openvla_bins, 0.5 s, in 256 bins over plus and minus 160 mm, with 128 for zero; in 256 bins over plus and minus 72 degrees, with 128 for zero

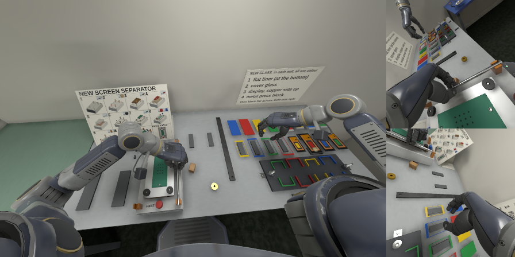R 318 31 551, 0 62 79, -83 -44 35, 28, tips 15 25 124, 24 68 125, 6 68 125, -10 41 66, -22 39 59. L -63 155 528, 1 65 76, -99 11 -9, 3, tips 15 -36 124, 24 -54 126, 6 -55 125, -10 -43 56, -22 -42 51. Base. Head -6 52. Camera 623, 0 -62 -78

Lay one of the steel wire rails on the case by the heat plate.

128 128 128 128 128 128 74 128 128 128 128 128 128 128 128 128 128 128 128 128 128 128 128 130 130 128 128 128 0 127 134 131 129 125 129 128 125 129 128 128 128 128 128 128 128 128 128 128 128
